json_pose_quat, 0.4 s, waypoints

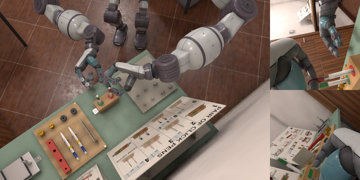R 797 -12 853, 74 67 -5, 67 -74 0, 17, tips 21 32 154, 23 84 155, 9 54 93. L 852 70 945, 73 -56 -40, 57 81 -9, 0, tips 24 -43 133, 27 -70 136, 9 -54 84. Base. Camera 1156 226 1838, -34 -5 -94, -17 99 0
{"right": {"position": [0.797, -0.012, 0.853], "rotation": [0.247, -0.677, -0.263, -0.641], "gripper": 0.017, "thumb": [0.021, 0.032, 0.154], "index": [0.023, 0.084, 0.155], "middle": [0.009, 0.054, 0.093]}, "left": {"position": [0.852, 0.070, 0.945], "rotation": [0.510, 0.228, 0.805, -0.202], "gripper": 0.000, "thumb": [0.024, -0.043, 0.133], "index": [0.027, -0.070, 0.136], "middle": [0.009, -0.054, 0.084]}, "base": [0.000, 0.000, 0.000]}

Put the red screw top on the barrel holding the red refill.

{"right": {"thumb": [0.022, 0.032, 0.154], "index": [0.022, 0.084, 0.155], "middle": [0.009, 0.055, 0.093]}, "left": {"position": [0.850, 0.067, 0.944], "rotation": [0.508, 0.226, 0.805, -0.204], "gripper": 0.001, "thumb": [0.025, -0.045, 0.132], "index": [0.028, -0.066, 0.135]}}
